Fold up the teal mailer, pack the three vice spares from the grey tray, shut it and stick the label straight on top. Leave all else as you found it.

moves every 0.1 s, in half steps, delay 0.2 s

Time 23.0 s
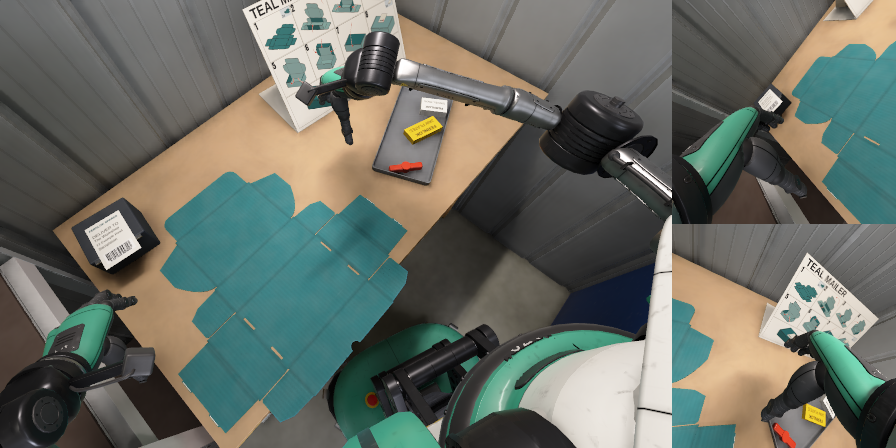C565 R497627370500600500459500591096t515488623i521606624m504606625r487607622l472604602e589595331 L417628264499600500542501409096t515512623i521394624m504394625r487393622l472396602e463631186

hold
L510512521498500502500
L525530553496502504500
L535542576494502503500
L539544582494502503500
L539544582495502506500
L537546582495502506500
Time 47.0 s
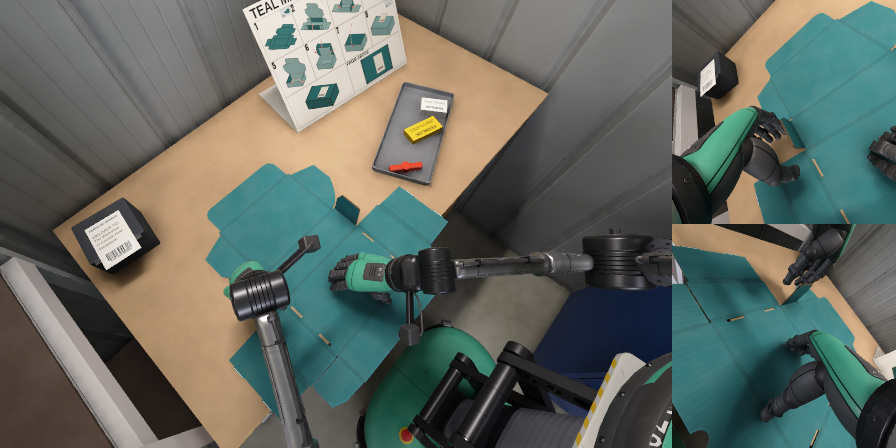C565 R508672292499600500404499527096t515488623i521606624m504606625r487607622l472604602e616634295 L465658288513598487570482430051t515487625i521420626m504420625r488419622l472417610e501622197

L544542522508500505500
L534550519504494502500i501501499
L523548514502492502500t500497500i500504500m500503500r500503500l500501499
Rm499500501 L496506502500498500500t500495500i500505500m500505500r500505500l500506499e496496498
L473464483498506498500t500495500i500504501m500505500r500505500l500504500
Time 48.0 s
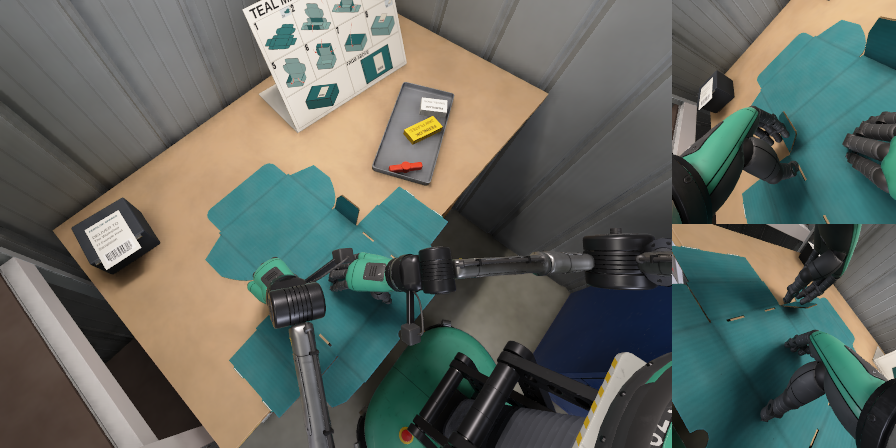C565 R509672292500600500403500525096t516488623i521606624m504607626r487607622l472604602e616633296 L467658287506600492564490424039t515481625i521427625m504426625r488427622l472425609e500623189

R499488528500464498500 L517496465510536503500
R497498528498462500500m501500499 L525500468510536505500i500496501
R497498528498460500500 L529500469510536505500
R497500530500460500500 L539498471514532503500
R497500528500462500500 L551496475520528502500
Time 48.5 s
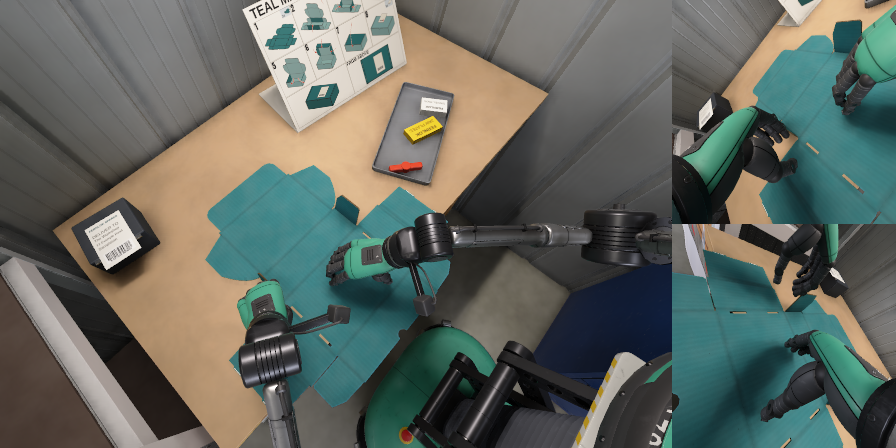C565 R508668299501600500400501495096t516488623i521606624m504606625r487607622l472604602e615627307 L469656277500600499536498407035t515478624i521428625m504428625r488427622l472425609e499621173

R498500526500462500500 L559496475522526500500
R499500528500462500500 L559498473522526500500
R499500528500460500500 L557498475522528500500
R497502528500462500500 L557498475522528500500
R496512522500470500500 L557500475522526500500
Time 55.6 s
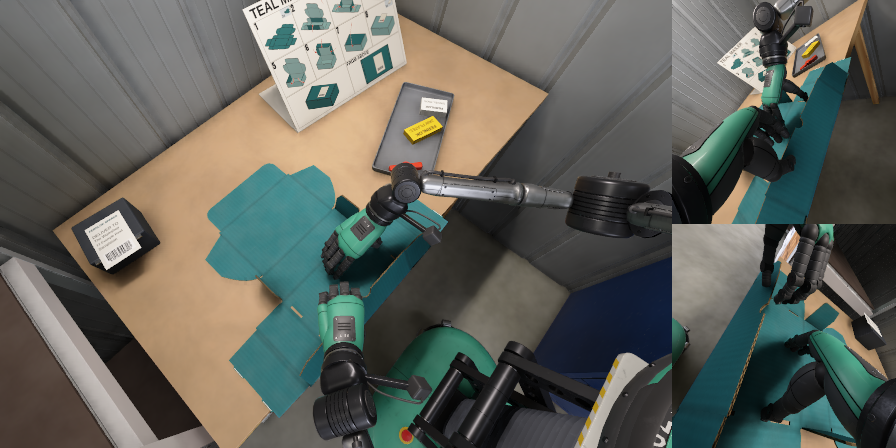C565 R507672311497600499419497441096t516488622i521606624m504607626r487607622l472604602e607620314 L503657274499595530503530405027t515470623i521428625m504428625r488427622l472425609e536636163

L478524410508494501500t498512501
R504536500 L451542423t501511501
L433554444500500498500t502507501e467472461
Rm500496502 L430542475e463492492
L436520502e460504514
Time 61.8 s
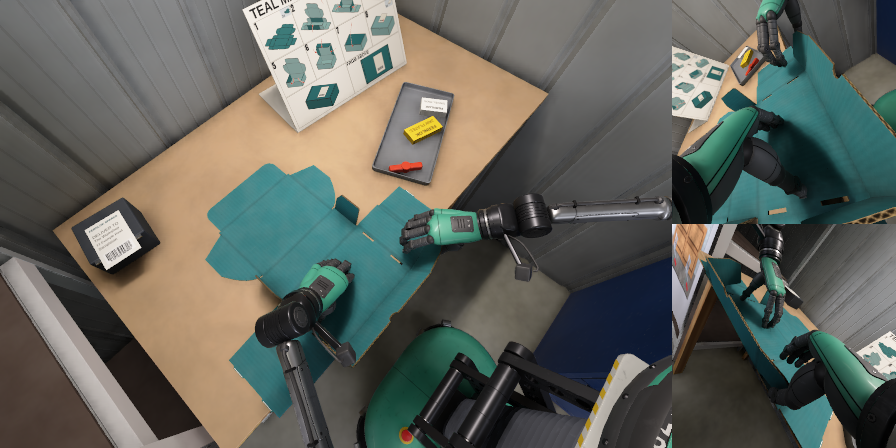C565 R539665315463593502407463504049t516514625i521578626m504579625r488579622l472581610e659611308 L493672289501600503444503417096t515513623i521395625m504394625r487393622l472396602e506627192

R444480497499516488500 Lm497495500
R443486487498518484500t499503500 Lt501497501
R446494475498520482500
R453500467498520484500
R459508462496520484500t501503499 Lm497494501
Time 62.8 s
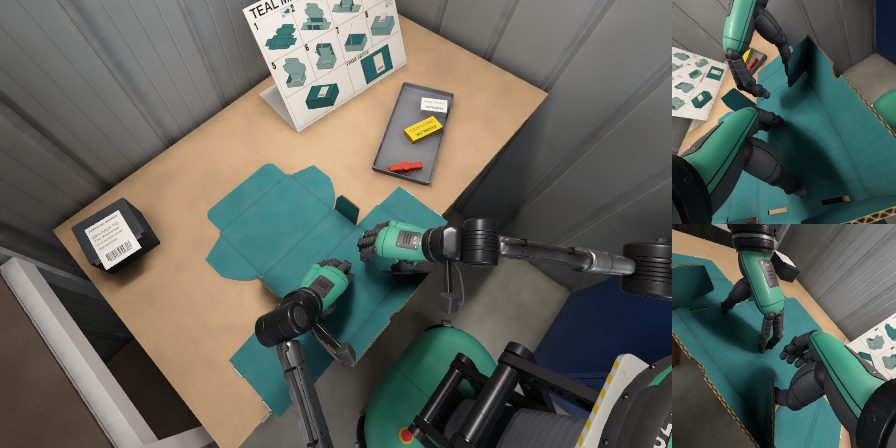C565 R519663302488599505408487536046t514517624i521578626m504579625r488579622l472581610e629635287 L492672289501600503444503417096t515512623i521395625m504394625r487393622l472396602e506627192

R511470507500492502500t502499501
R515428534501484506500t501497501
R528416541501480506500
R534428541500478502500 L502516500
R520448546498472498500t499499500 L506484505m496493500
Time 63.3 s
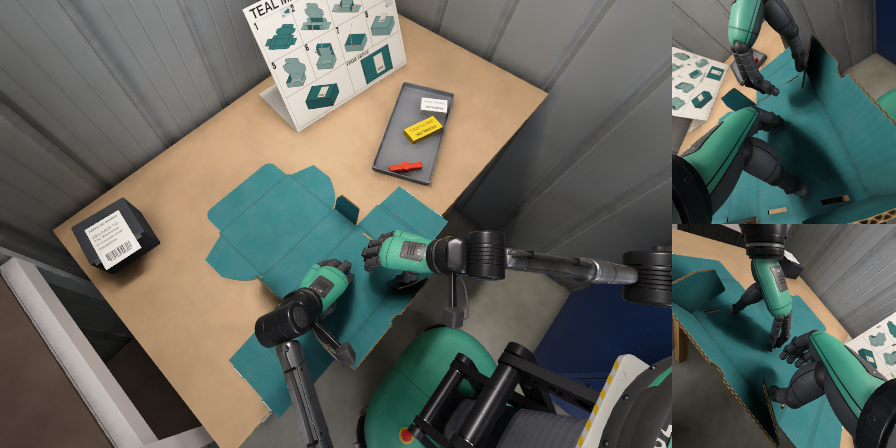C565 R522656301488599505406487532047t516517625i521578626m504579625r488579622l472581610e634633292 L492672289501600503444503417096t515512623i521395625m504394625r487393622l472396602e506627192

R499468552498468496500 L516466518
R479486556501466494500 L534474543t501500500m501501500
R469496555501464494500t500505500i500495500m500496500r500495500l500497500 L544502548t500502500m503505500
R465500553499464494500m500495500 L529520531m503505500
R463502549498466496500t500505500i500495500m500495500r500495500l501496500 L511528511
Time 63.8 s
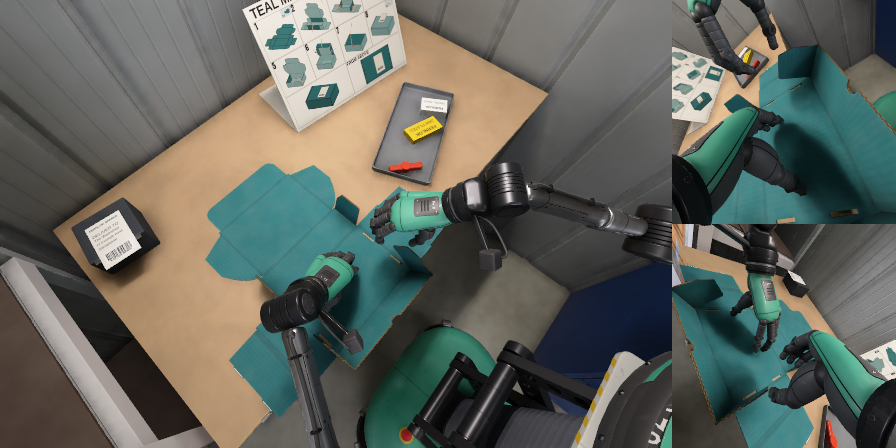C565 R524646314490599501401490505047t515516625i521578626m504579625r488579622l472581610e631625308 L498668294500600500444500417096t516510624i521395625m502389626r487393622l472396602e507626198

R462504541498466496500t500502499i500498500m500499500r500497500l501495500 L502532500
R463504535499464494500t500510498i500495499m500498499 L500530498
R463504535497464494500t500501500i500499500m500499500l500499500
R462506537497464494500t500506499i500496499m500498500r500499500l500499500
R460506538499466494500t500497501i500501501 L498524496
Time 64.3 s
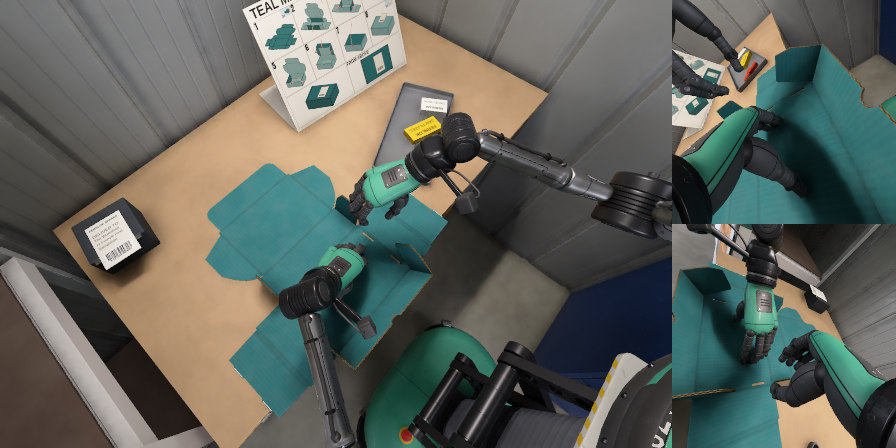C565 R514647325496600497404495472031t515525624i521570625m504573625r488573622l473574610e615619317 L500672297500600502445502417096t515512623i521395625m505394624r487393622l472396602e509627199

R460506536498466496500i500502500
R461506534498464496500 Lm499499502
R461506534499464494500t500498500
R460506536499466494500 Lm498499502
R469504531499472494500 Lm498499502
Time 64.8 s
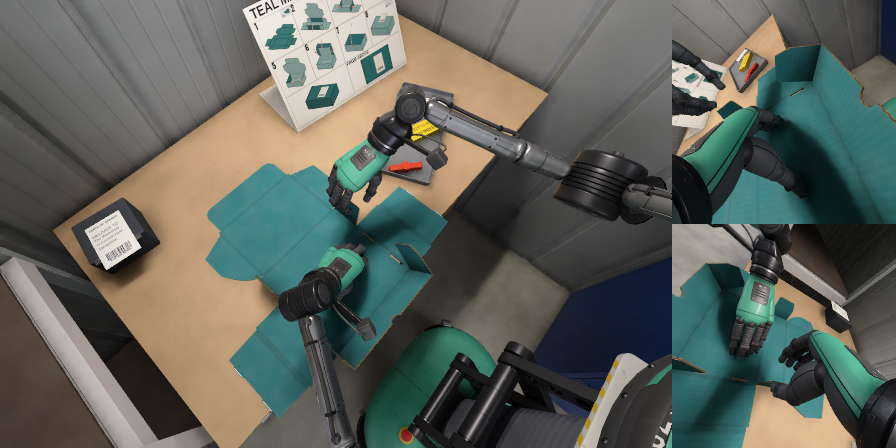C565 R505648334502600494418499443033t515523625i521571625m504572625r488572622l473573610e593609320 L500672297500600503445502417096t515513623i521395625m505394624r487393622l472396602e509627199

R484502519500484496500 Lt499499500
R495504508 Lm498499502
R500504504 Lt499501499m498499502
Lt499502499
Lt499504498
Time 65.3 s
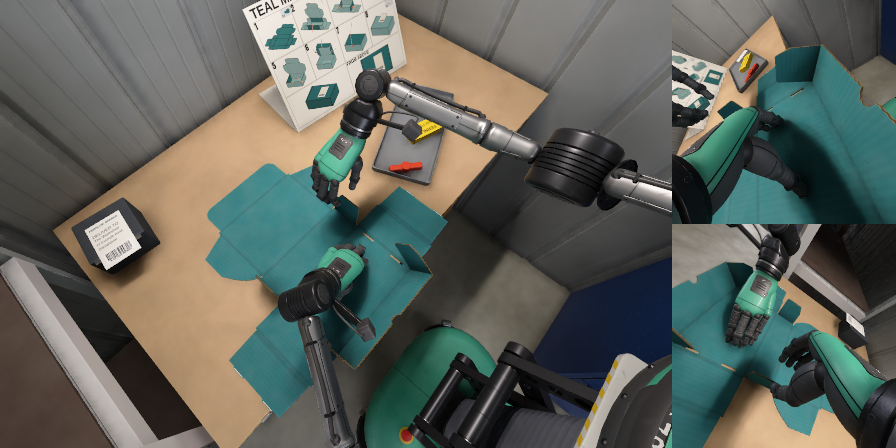C565 R500648339507600494429501430034t515522624i521572625m504572625r488572622l473573610e582601320 L500672297501600503445503417096t515512622i521395625m504394625r487393622l472396602e509627199

Lm498498502
R498504504 Lt500503499
R498506504
hold
Lm498498501
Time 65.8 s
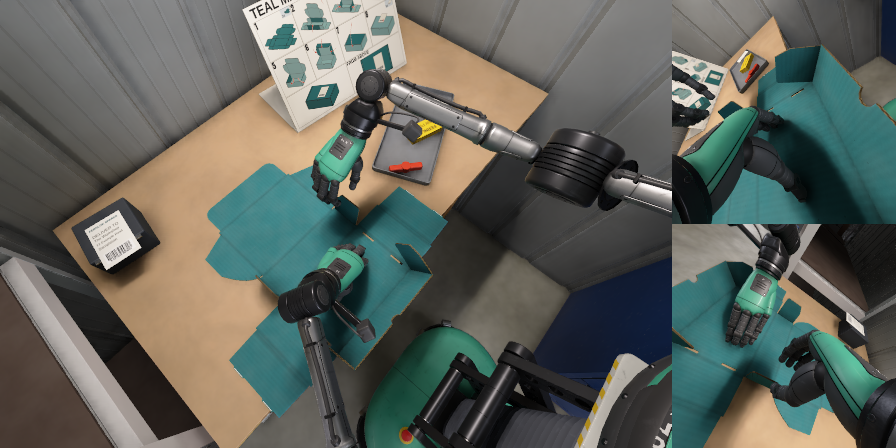C565 R500648339507600494429501430034t515522624i521572625m504572625r488572622l473573610e582601320 L500672297501600504445504417096t514516621i521395625m504394626r487393622l472396602e509627198

hold
Rt500502500i500499500m500499500r500498500
R503514506i501500500m500500501r500497500l500497500 L500530498
R505530511t501509499i500497500m500498500r500496500l500495500 L500536498
R503540510t500504500m500497500r500496500l500498500
R497540506t500503500i500496500m500495500l500497500 L498536496m497497501
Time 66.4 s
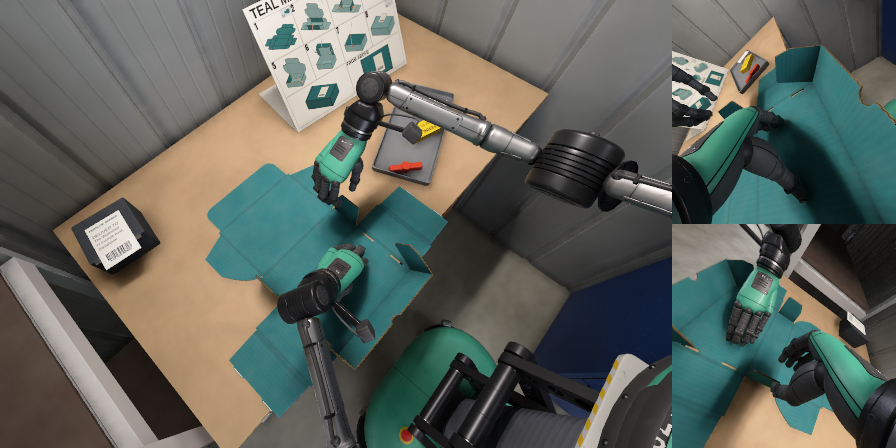C565 R501651340507600494429501430030t515526624i521571625m504571625r488569622l473571610e582601320 L500672297501600505444505417096t515517621i521395625m505395625r487393622l472396602e509627198

R496542504i500496500m500496500
R496542502t500507498m500499499 Lm497496501
R496528502t499500500i500500501m500499500
R496512504t500502500i500499500m500499500
Rt501507498i500495498m500497499
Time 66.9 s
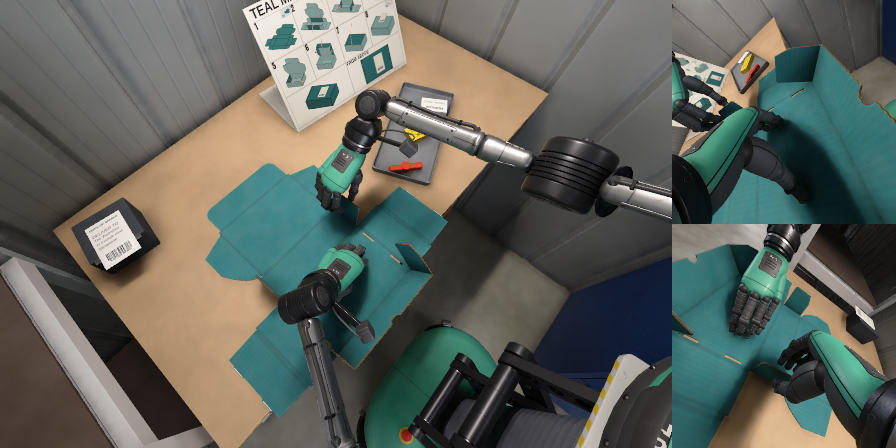C565 R501661339507600494429501430020t515532623i521566625m504566625r488566622l473568610e580602317 L500672297501600505444505417096t515517621i521395625m504394625r487393622l472396602e509627198

Rt500499501i500497500m500499500r500498500l500498500
Rt500501501i500497501m500496501r500494500l500494500
Ri500498501 Lm496496502
Rt500504500i500495500m500495500r500494500l500494500
Rt500504500i500494500m500494500r500494500l500494500 Lm496495502
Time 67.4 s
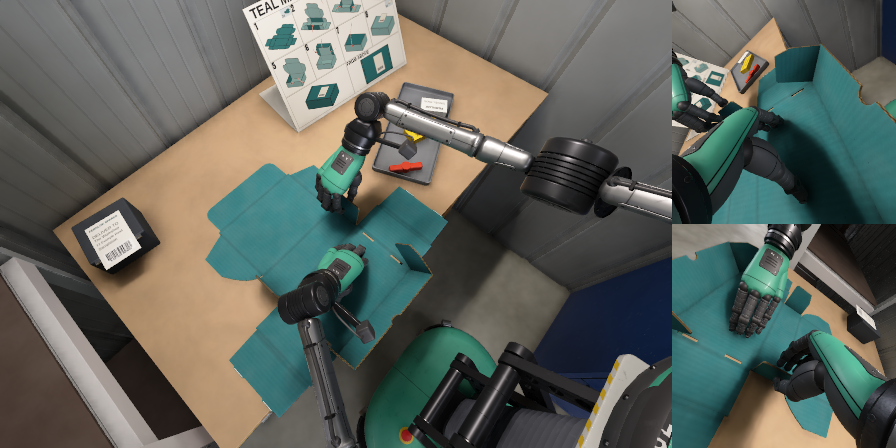C565 R501661339507600494429501430014t515533624i521562626m504562626r488561622l472563610e580602317 L500672297501600505444505417096t515517621i521395625m504394625r487393622l472396602e509627198

Rt500504500i500494500m500494500r500494500l500494500 Lm496495501
Rt500504500i500494500m500494500r500494500l500494499
Rt500504500i500494500m500494500r500495500
Rt500502499i500497499m500499499r500496499l500496500 Lm496495501
Rt501511496i500494497m500498498l500496500
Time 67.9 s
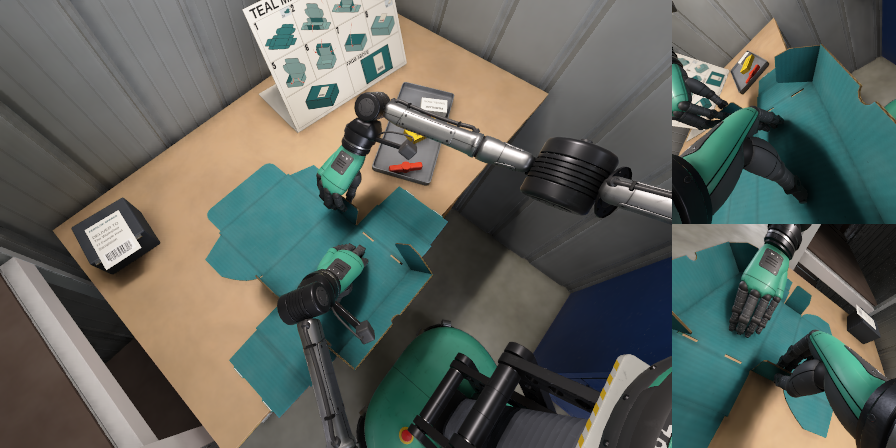C565 R501661339507600494429501430001t515537625i521553626m504554626r488553622l472554609e580602317 L500672297501600505444505417096t515517621i521395625m504394625r487393622l472396602e509627198

Rt502520491i499491495m500496497r500497498
Rt503526489i499491495m500495497r501497499
Rt502524490 Lm496494501
Ri499487494m501493497r501496498l500499500
hold
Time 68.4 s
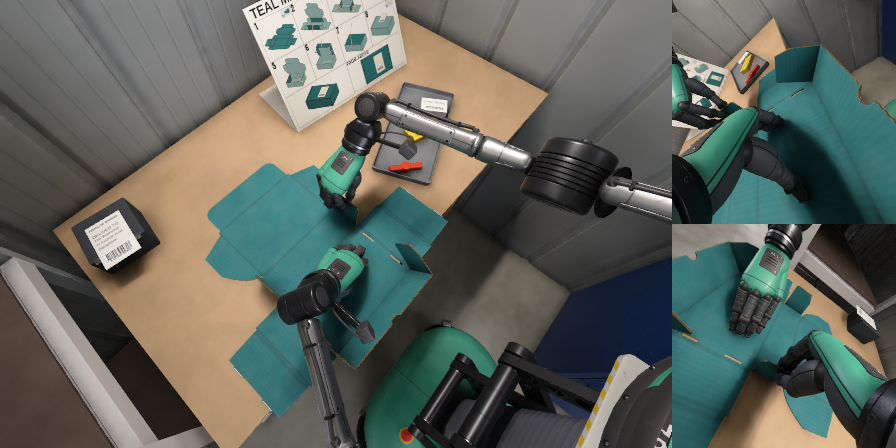C565 R501661339507600494429501430000t515540624i521552625m504553625r488553622l472550609e580602317 L500672297501600505444505417096t515517621i521395625m504394625r487393622l472396602e509627198

hold
Rm500493497
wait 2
R497504508
hold
Lm495494500
L500536498
R497502506 Lm495494500
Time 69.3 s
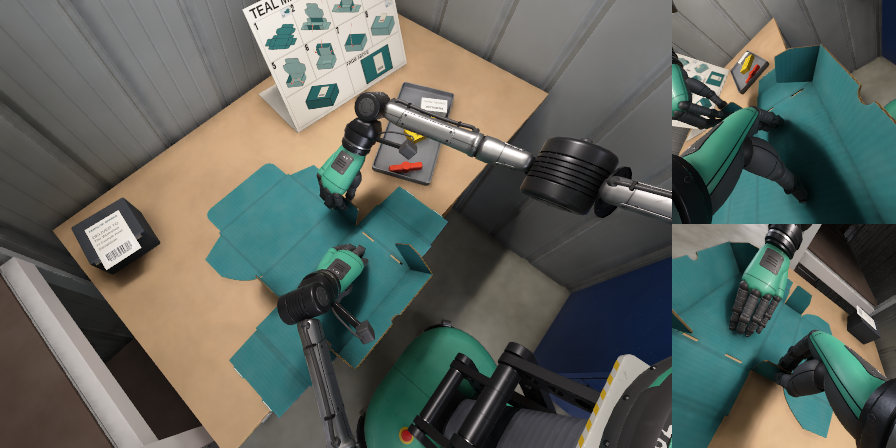C565 R501661339507600494429501430000t515540624i520552625m504553625r487552622l472549609e580602317 L500672297501600505444505417096t514516621i521395625m504394625r487393622l472396602e509627198

R505496494502500504500
R516488481505502509500 Lt501499500m496493501
R529484471511502511500
R538488463513500513500i500488495r501497499
R544496460516500520500
R546506462520500524500
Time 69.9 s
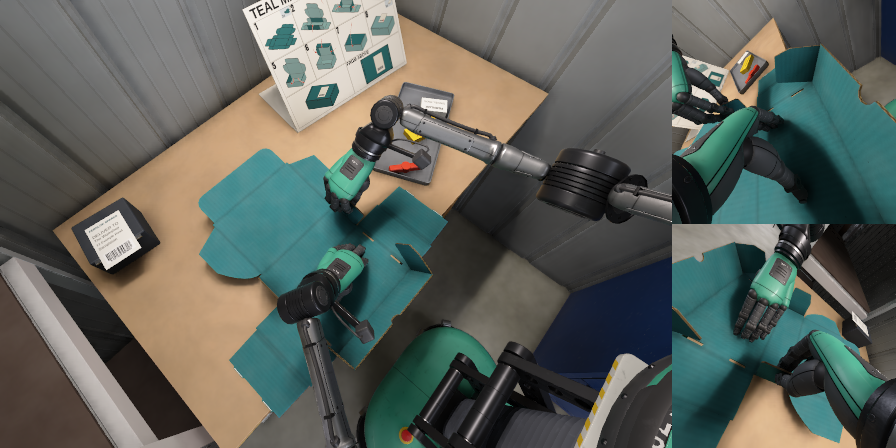C565 R505658334498600503429501430000t514539624i520551625m504552625r488552621l472549609e596612319 L500672297501600505444505417096t515516620i521395625m504394625r487393622l472396602e509627198

R544514462520500524500t506524490i499489496r500497499 Lt501500500
R542522464522500524500 Lt501500500
R537530467522500524500 Lt500501500m495492501
R533534471520500524500
R528536477518500520500
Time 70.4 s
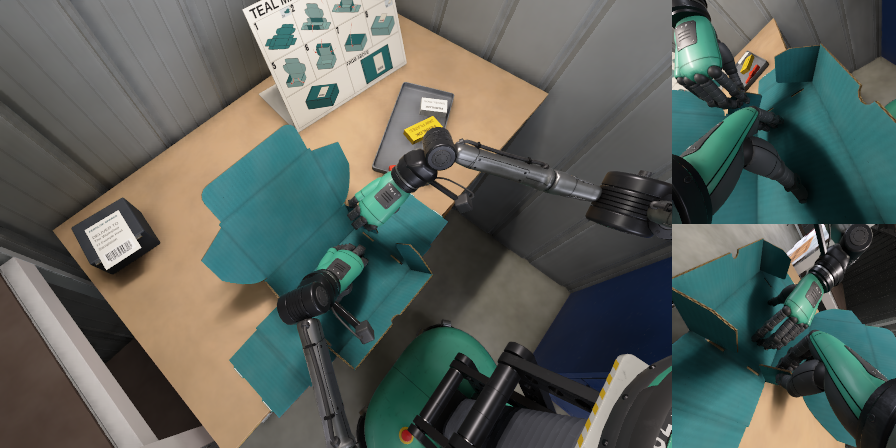C565 R514659325474593526429499430000t513539624i520551626m504552624r488553622l472549609e622621314 L500672297501600505444505417096t515516620i521395625m504394625r487393622l472396602e509627198

R524536482514502517500 Lt501500500m495492500
R515528489509500511500t508524490i500489495
hold
hold
R502512502 Lm495492500
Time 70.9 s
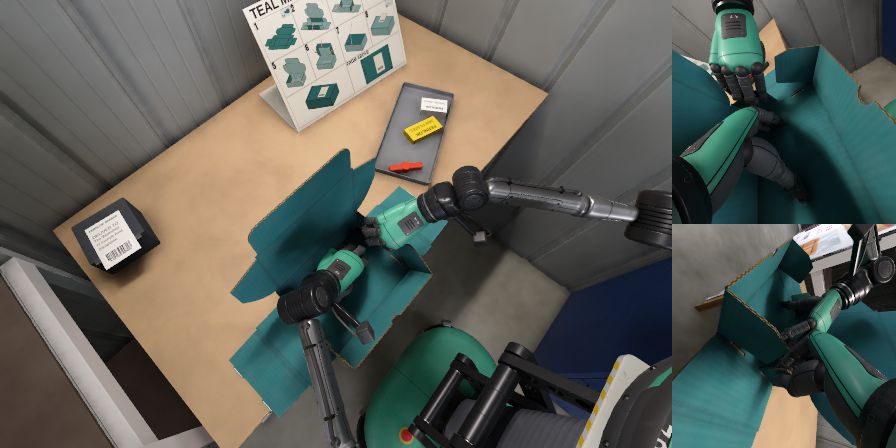C565 R518664321460584538429498429000t513539624i521551625m504552624r488552621l472549609e634624309 L500672297501600505444505417096t515516620i521395625m504394626r487393622l472396602e509627198

Rt508526488i498488494m500494497
R502516502498502500500t509532484i498485493m500492496r500497499 Lt500499500m497497500
R502520502500502502500t510533483 L498530496t500493502i500502500m500504501r500502500l500501501
R502520504i500484492r501496498 L498494496t500486504i500507501m502514502r500508500l501505503
R499518506500500498500 L498448496t501480505i500512501m503520502r500512500l501508504
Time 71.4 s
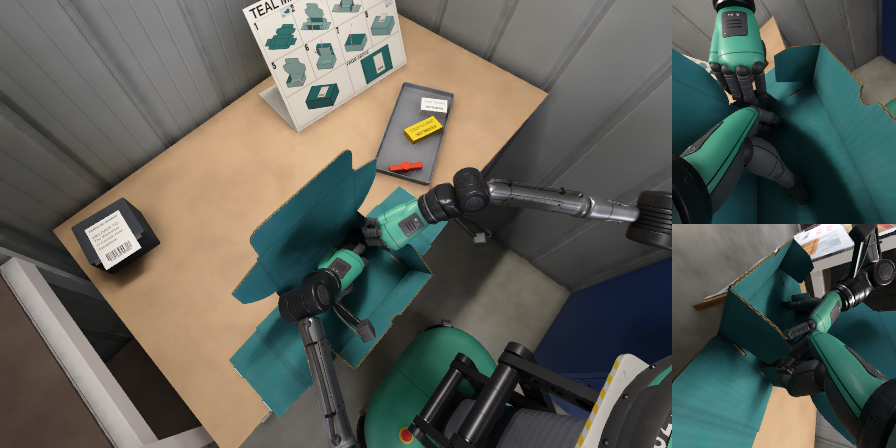C565 R518664321459583538429497429000t513540624i519552625m503552624r487553621l472549609e635624309 L500672297501600504444504417096t514517620i521396625m501385624r487393622l472396603e509627199

L498408500t501484502r500510499l500508504e483488506
Rr500498499 L496390498498500502500t500490499i500505498m501510499r500511500l500508504
L489412485505502511500t500491500i500507499m500511500r500511500l500509503
L481442470514506521500t500491500i500511500m500512500r500512500l500510502
L476474458520508526500t500491500i500512500m500512500r500512500l500512501
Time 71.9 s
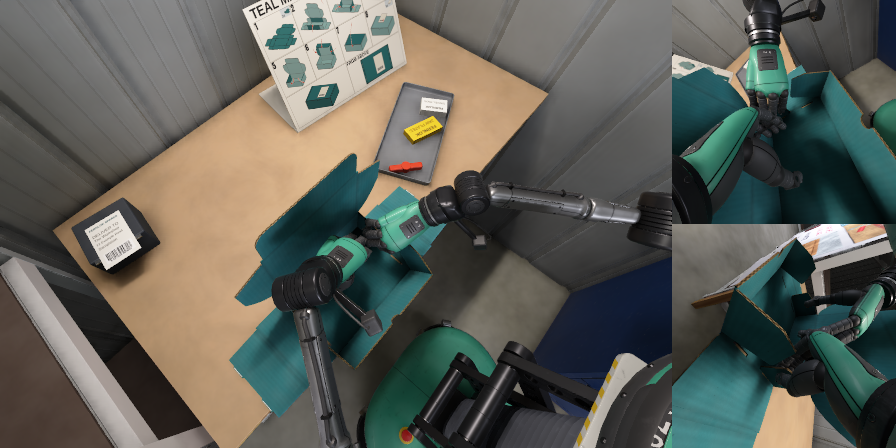C565 R518665321458582539430498429000t514540624i520552625m503552624r487553621l472549609e635624309 L500652295496600502444500417068t515493624i521411625m504410625r488412622l472409609e505625198

L472492455523508528500t500491500i500512500m500512500r500512500l500511500
L470502455523510528500t500491500i500512500m500512500r500512500l500510499
L472504455523510530500t500491500i500507500m500511500r500505500l500509500
L472504455523508530500t500492500i500506500m500505500r500505500l500505500
L472504455523508528500t500497500m500503500l500503500
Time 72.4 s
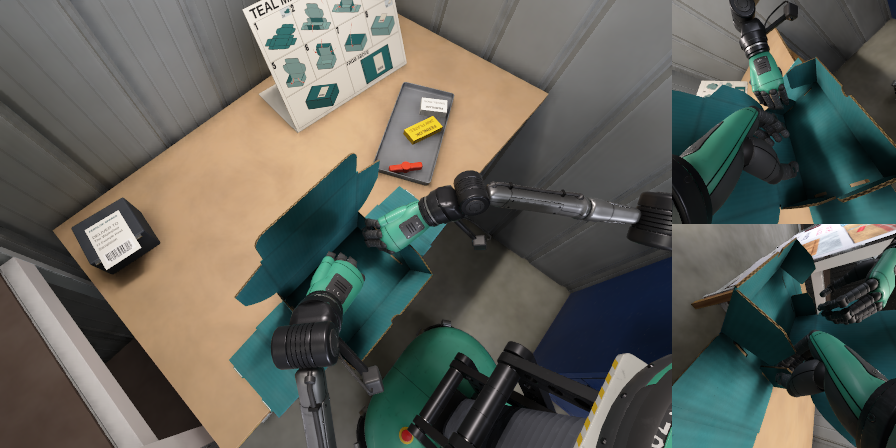C565 R518665321458582539430498429000t514540624i520552625m503552624r487553621l472549609e635624309 L492648284472593524438501422035t515479624i521429626m504429625r488429622l472427609e504626178

L470506457523508528500t500499500e522492418
L470508459523508528500t501487497i500508498m500505499
Rt511532483r500498500 L473524467521506528500t500498500i500501500m500501500
L474542479520504524500i500498500
L479554492516502520500
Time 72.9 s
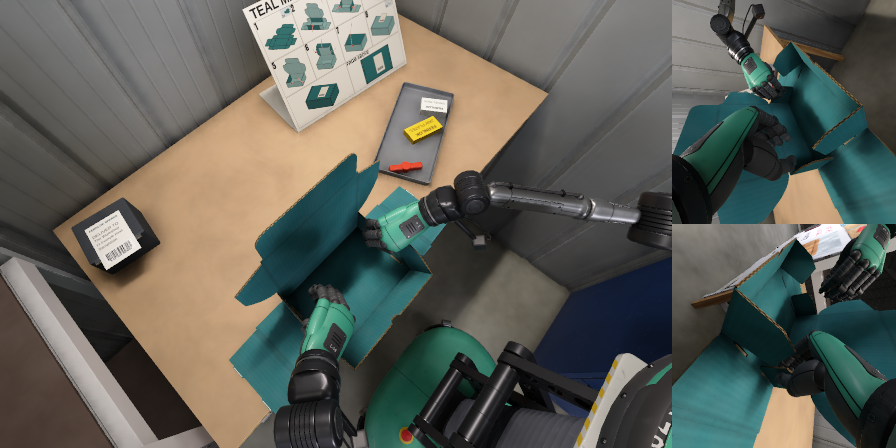C565 R518665321458582539430498429000t514540624i520552625m503552624r487553621l472549609e635624309 L483649274452575546432501427018t516469623i521437625m504434625r488432622l472430609e509623156

L484560502511500513500
L487560509507500511500
L487554511507500509500
L487540515503502506500
L484524521497502506500
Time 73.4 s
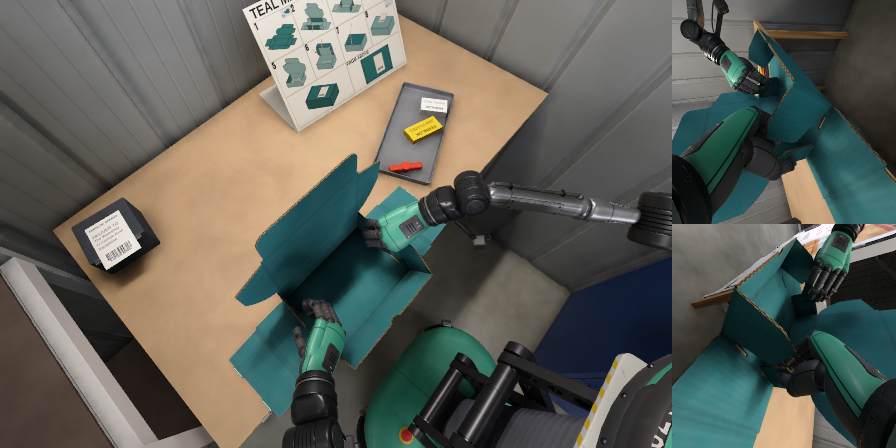C565 R518665321458582539430498429000t514540624i520552625m503552624r487553621l472549609e635624309 L479662273444563554431500428025t515473624i521433625m504433625r488432622l472430609e513624152

L482522524493502505500e497514534
L481524526491502507500
L481526526491502509500
L484528525493502509500
L491524515
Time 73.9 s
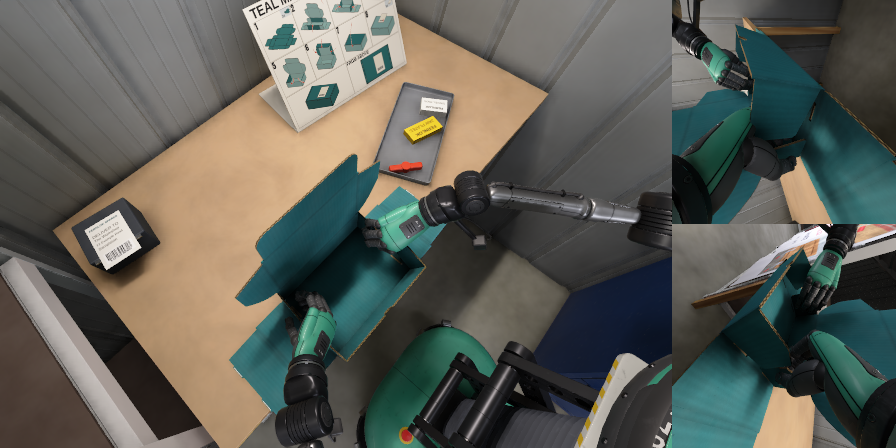C565 R518665321458582539430498429000t514540624i520552625m503552624r487553621l472549609e635624309 L474667280441562552430493429025t515473624i521433625m504433625r488432622l472430609e511626161

hold
L502512500
hold
hold
Lt500498500i500501500m500502500r500502500l500502500
L502512498t500495500i500504500m500505500r500505500l500505500
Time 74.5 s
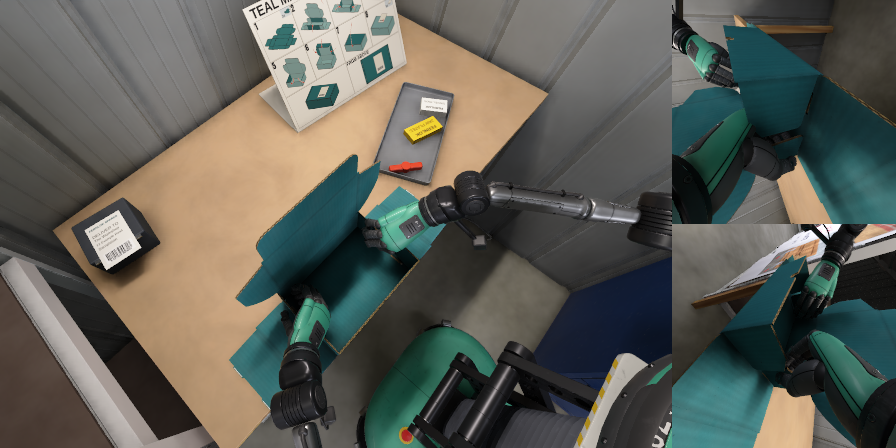C565 R518665321458582539430498429000t514540624i520552625m503552624r487553621l472549609e635624309 L472669282441563550430490430025t515473624i521433625m504433625r488432622l472430609e510627165

Lt500495500m500505500r500506500l500505500
Lt500495500i500504500m500505500r500506500l500505500
Lt500495500i500504500m500505500r500506500l500505500
Rt512532483r501497499 Lt500496500i500504500m500505500r500506500l501505500
Lt500495500i500504500m500505500r500506500l501505500
L504510498501500506500t500495500i500505500m500505500r500506500l500505500
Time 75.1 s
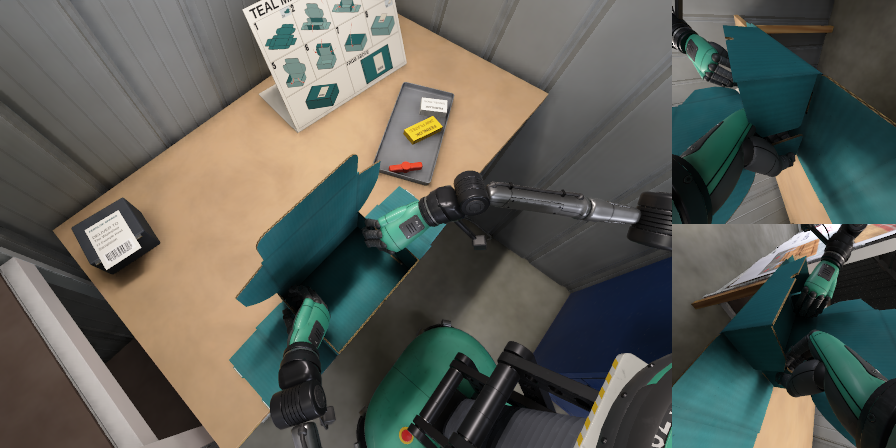C565 R518665321458582539430498429000t514540624i520552625m503552624r487553621l472549609e635624309 L472669282441563550430490429011t515466625i521439625m504441625r488442622l472438609e510627165

L506512501495498514500t500495500i500505500m500505500r500505500l500505500
R502514504498502496500 L510514505490498519500t500500499i500505500m500505500l500505500
R510514497498510496500 L510514505495506516500i500505500
R521512488496516498500 L508510505501514508500t501491498i500503499m500502499r500503500l500504500
R528512479496518498500 L506504503502516504500t503476492i499507496m501504497
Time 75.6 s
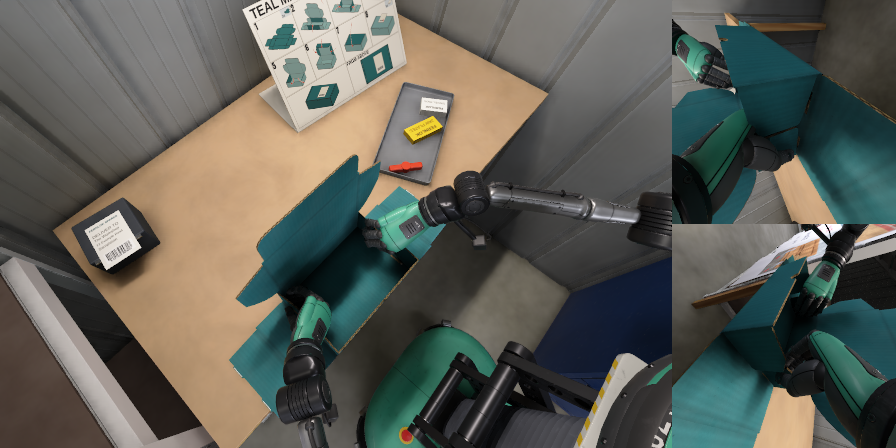C565 R518665321459582539429498430000t514540624i520552625m503552624r488553621l472549609e636624308 L473670283436561547431481430001t515463625i521445626m504449626r488449622l472446609e511628166

R530512477498518498500t509525489i500487495m501494498r500498499 L504504502502516502500t504466485i499513494m501506496
R519510486t503509497i500495498m501498499r500499500 Lt504467483i499517492m501509495
R509510495t500499500i499500500m500501500r500501500l500501500 Lt503469484i499519491
R504510498496502496500t500499500i499501500r500502500l500502500 L500506500500502502500m501511494r501503498
Rt501499500i499502500m499502500r500502500 Lt502470484m500510494
